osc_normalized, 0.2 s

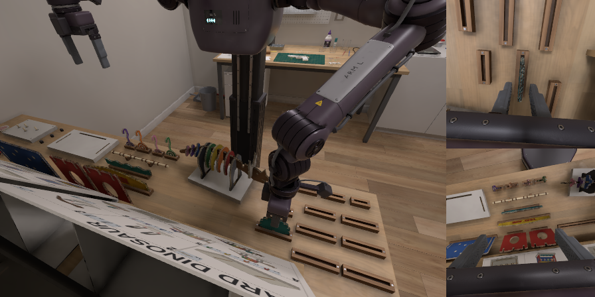R 412 -302 425, 0 0 -100, 0 100 0, 110. L 468 299 82, 0 0 -100, 100 8 0, 28. Base. Camera 798 323 586, -68 -36 -64, -43 90 -5

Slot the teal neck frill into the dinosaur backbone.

[0.000, 0.000, 0.000, 0.000, 0.000, 0.000, -1.00, 0.004, 0.003, -0.071, 0.000, 0.000, 0.000, 0.49, 0.000, 0.000, 0.000]
